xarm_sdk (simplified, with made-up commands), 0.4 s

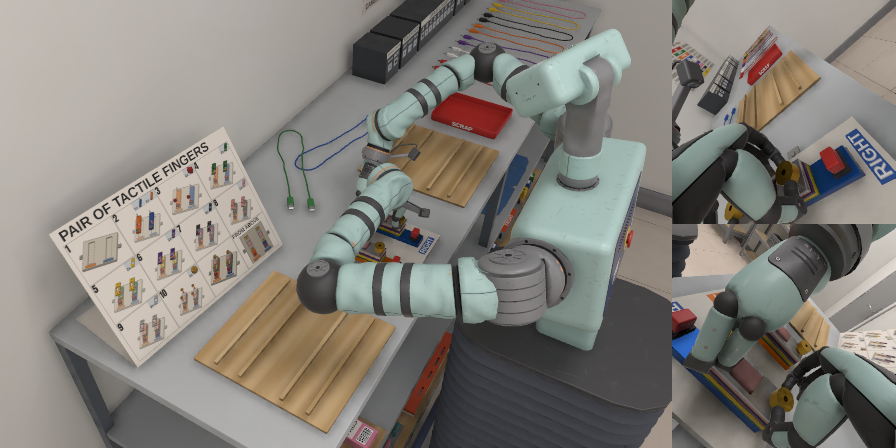R 473 -47 905, 0 0 -100, 2 100 0, 10, tips 13 23 91, 15 54 91, 6 38 53. L 392 -48 905, 0 0 -100, -23 97 0, 9, tips 14 -24 90, 15 -54 91, 6 -37 61. Base. Camera 11 926 1847, 36 -64 -68, -87 -50 1
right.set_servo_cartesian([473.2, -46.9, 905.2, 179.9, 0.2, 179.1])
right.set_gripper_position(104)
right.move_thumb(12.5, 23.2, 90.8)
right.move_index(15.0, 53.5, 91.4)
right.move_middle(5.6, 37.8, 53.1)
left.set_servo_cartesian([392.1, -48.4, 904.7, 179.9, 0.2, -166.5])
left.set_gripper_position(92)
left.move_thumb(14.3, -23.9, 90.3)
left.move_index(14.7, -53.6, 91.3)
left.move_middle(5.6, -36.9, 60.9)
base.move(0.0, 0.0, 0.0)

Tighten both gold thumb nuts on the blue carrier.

right.set_servo_cartesian([474.5, -46.6, 904.7, 180.0, 0.2, 178.9])
right.set_gripper_position(0)
right.move_thumb(16.3, 31.2, 87.6)
right.move_index(15.8, 46.2, 88.0)
right.move_middle(5.6, 37.9, 53.0)
left.set_servo_cartesian([392.4, -49.2, 905.1, 180.0, -0.2, -174.8])
left.set_gripper_position(0)
left.move_thumb(16.3, -41.1, 81.2)
left.move_index(18.6, -36.7, 81.2)
left.move_middle(5.6, -36.9, 56.7)
base.move(0.0, 0.2, 0.0)
